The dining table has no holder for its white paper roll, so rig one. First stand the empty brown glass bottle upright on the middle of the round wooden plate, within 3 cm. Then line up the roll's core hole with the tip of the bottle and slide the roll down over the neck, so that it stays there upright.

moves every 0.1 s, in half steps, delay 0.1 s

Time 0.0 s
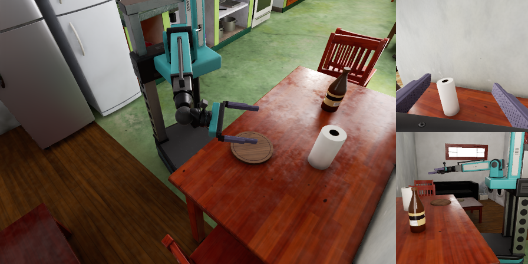C547 R550654399599507484483531406128e479647435

hold
R505500504
R515500512499500502500
R531498526498498506500
R549496542499496510500
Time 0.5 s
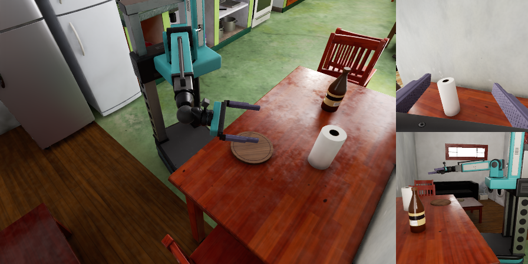C547 R552654401598508485483531406128e480647436

R563496556497496514500
R576496567496494518500
R581496570496492524500
R583498571495492526500
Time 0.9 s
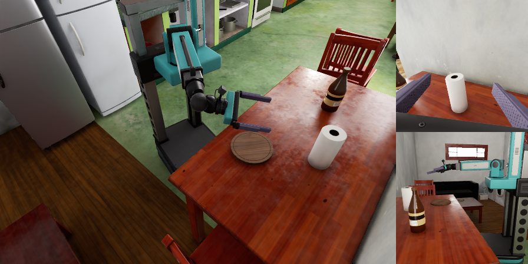C547 R567653414597519488483526405128e491641445

R581498572495490528500
R580500574495490532500
R579500572495490534500
R579498572493488533500
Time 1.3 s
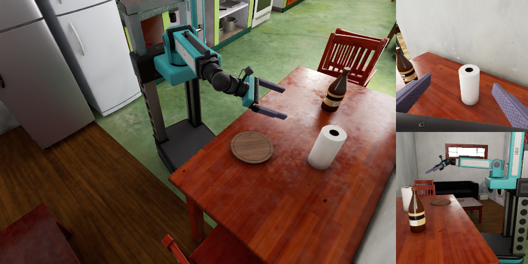C547 R584653429591540493484519403128e508629456

R577498571495488534500
R577500571495488534500
R577500571495488534500
R577498571495488532500
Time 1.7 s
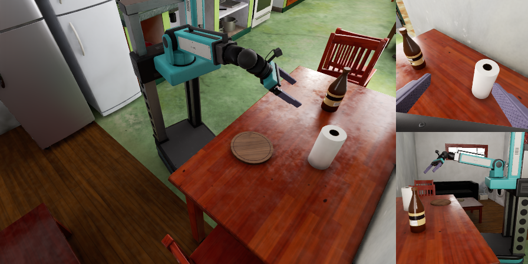C547 R599653443580559497488512401128e529616465

R575496570493490532500
R576496568493490532500
R578496569494490530500
R578496569497490527500
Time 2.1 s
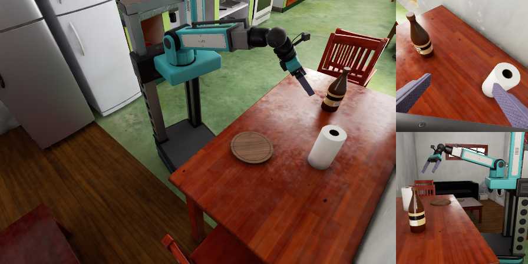C547 R615652458564577499494504400128e553605475

R577494571497492522500
R579494572497492520500
R580492570499494516500
R582492569499496510500
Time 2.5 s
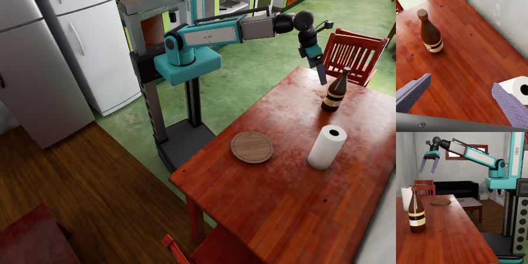C547 R632651473548587500499501400128e578597486

R581490570499498504500
R583490571
R584490569
R584492569
